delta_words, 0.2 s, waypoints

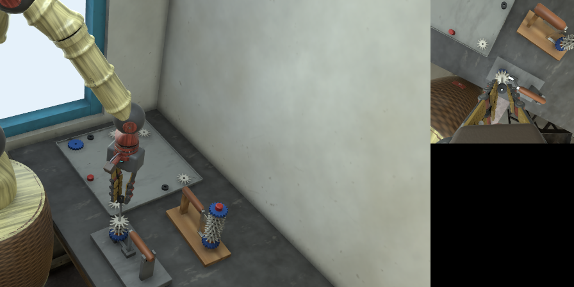R -88 1079 1070, -1 100 0, 93 1 -37, 22. Base. Camera 1295, 11 62 78, 99 -17 0

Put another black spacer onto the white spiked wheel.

R right 1 down 52 away 1 close 22 B501500500
